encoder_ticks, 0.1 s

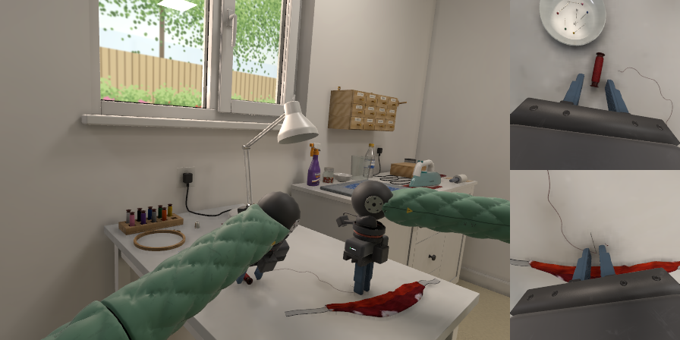R joints 43 78 -45 117 -100 93 35, 625 -516 12, 0 0 -100, -1 -100 0, 16. L joints 67 -3 -72 84 -143 92 63, 802 -319 22, 49 -11 -87, -22 -98 0, 40. Torso joints 485. Camera 281 130 380, 75 -65 -16, -65 -76 6
2536,2930,1539,3374,915,3104,2451,16,2813,2016,1228,3001,416,3092,2761,40,485

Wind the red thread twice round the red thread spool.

2535,2930,1538,3373,914,3101,2450,16,2810,2017,1225,3000,413,3087,2762,40,485
